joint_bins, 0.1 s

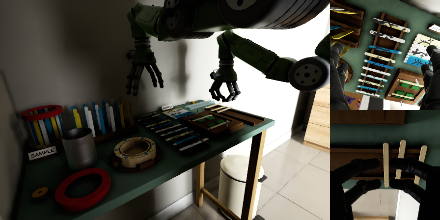R joints -5 1 18 98 109 161 110, 462 -166 59, 0 1 -100, 100 6 0, 12, tips 18 -14 130, 18 14 131, -18 14 131, -18 -14 130. L joints -5 11 67 27 49 -133 163, 588 151 147, 0 0 -100, 32 -95 0, 126, tips 18 74 147, 18 -74 147, -18 -74 147, -18 74 147. Torso joints 713. Base. Camera -18 440 280, 81 -50 -33, -54 -84 -4

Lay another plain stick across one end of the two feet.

131 131 118 129 141 113 138 25 128 128 128 128 128 128 128 128 128 128 128 128 128 128 128 128 128 128 128 255 128 128 128 128 128 128 128 128 128 128 128 128 128 128 128 128
